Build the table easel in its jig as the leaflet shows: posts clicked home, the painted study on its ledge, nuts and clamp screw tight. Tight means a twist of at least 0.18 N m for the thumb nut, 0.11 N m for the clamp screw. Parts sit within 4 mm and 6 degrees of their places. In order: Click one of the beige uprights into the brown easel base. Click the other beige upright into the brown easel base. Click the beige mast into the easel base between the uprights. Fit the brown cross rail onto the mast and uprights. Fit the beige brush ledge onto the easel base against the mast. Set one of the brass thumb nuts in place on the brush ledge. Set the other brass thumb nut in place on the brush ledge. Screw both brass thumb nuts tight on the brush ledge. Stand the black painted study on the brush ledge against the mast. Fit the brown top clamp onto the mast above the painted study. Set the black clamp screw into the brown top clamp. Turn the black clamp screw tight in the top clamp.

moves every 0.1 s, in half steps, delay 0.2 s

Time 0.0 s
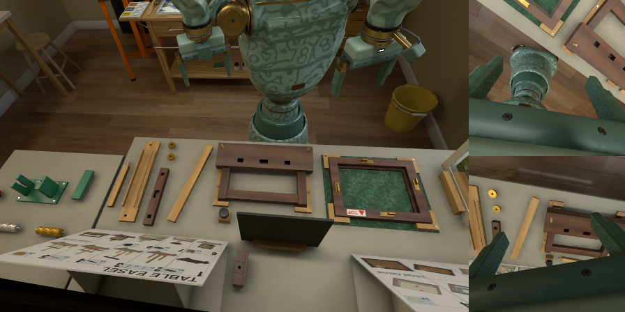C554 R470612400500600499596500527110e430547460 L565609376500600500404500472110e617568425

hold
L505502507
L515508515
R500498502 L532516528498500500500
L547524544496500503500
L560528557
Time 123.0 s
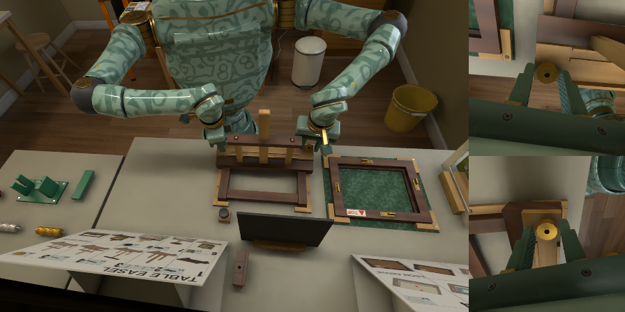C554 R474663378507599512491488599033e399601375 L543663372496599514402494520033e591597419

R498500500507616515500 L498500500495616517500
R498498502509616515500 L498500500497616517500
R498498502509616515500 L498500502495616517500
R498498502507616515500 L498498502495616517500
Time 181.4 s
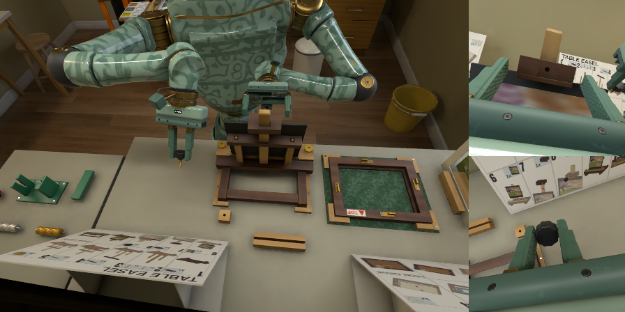C554 R452623341483578439403497523028e391586383 L508617366489477403401500511097e586639412

hold
hold
hold
R500500502
hold
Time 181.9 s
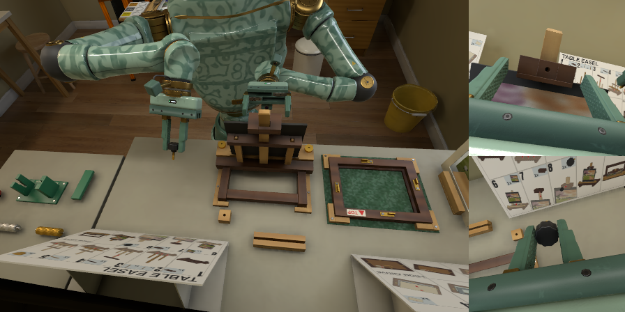C554 R450620343482574435402494520028e388583386 L508617366489477403401500511097e586639412

R500500502
R501502504
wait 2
R500498500
hold
B498502500
B490507500
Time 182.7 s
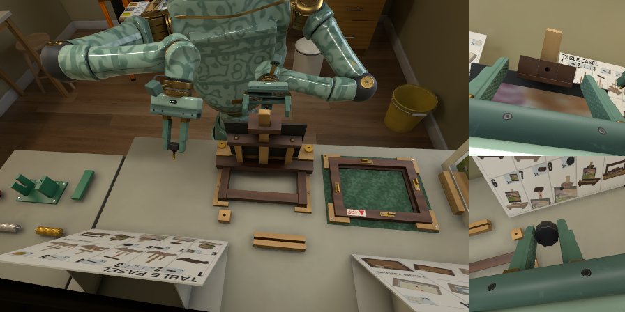C554 R450621343482574435402494520028e388583386 L508617366489477403401500511097e586639412

B480514501
B470521502
R504494507498500500500 B462526502
B458529502
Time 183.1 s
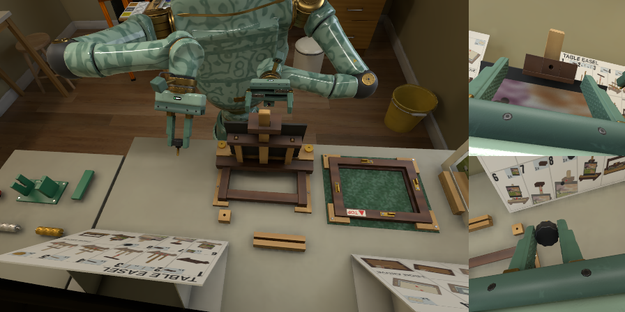C554 R453621349483574436402495520028e390583390 L511617372489477403401500511097e588639416

B457530502
B459529502
B464525501
B472520501
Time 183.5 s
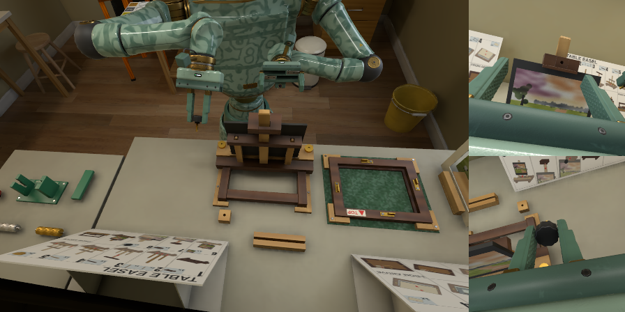C554 R463620368483574435402495520028e400583407 L522616391490477403401500510097e597639435

B482512501
R497502496
hold
hold
